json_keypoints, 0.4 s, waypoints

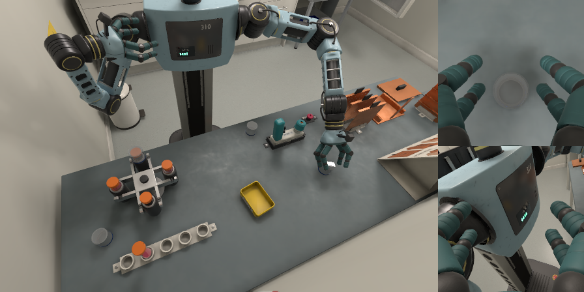R 185 -169 1188, -51 85 -16, 84 45 -29, 85, tips 19 -51 131, 19 51 131, -19 51 131, -19 -51 131. L 578 437 865, 70 -5 -71, -7 -100 0, 62, tips 19 39 131, 19 -39 131, -19 -40 131, -19 40 131. Base. Camera 861 -94 1541, -55 15 -82, 22 98 4
{"right": {"points": [246.1, -270.7, 1206.3, 141.0, -192.6, 1202.9, 229.7, -145.2, 1172.5], "thumb": [18.6, -50.6, 130.9], "index": [18.6, 50.7, 131.2], "middle": [-18.6, 50.7, 131.2], "ring": [-18.6, -50.7, 131.2]}, "left": {"points": [493.9, 442.5, 950.7, 575.4, 396.1, 865.4, 581.1, 477.5, 865.6], "thumb": [18.6, 39.0, 131.0], "index": [18.6, -38.7, 131.4], "middle": [-18.6, -39.8, 131.0], "ring": [-18.6, 39.8, 131.0]}, "base": [0.0, 0.0, 0.000]}

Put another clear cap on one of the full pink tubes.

{"right": {"points": [246.0, -270.6, 1206.3, 140.9, -192.5, 1202.9, 229.4, -145.1, 1172.6], "thumb": [18.6, -50.8, 130.8], "index": [18.6, 50.3, 130.6], "middle": [-18.6, 50.3, 130.6], "ring": [-18.6, -50.3, 130.6]}, "left": {"points": [493.3, 442.4, 942.4, 575.0, 398.6, 857.1, 580.3, 475.0, 857.4], "thumb": [18.6, 37.3, 131.0], "index": [18.6, -36.5, 131.5], "middle": [-18.6, -35.8, 131.1], "ring": [-18.6, 35.8, 131.1]}, "base": [0.0, -0.1, 0.000]}
